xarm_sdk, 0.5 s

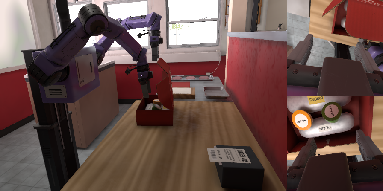R 439 47 967, 13 0 -99, 1 -100 0, 91. L 471 220 1137, 0 0 -100, 1 -100 0, 94. Base. Camera 603 -975 1264, -17 94 -29, 99 16 -6
right.set_servo_cartesian([438.7, 47.1, 967.4, 180.0, -7.6, 0.6])
right.set_gripper_position(822)
left.set_servo_cartesian([471.3, 220.5, 1137.3, 179.8, 0.1, 0.6])
left.set_gripper_position(850)
base.move(0.0, 0.0, 0.0)

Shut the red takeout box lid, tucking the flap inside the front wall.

right.set_servo_cartesian([479.3, 49.3, 936.7, 180.2, -2.9, 0.6])
right.set_gripper_position(740)
left.set_servo_cartesian([534.4, 218.6, 1142.4, 179.9, 0.0, 0.6])
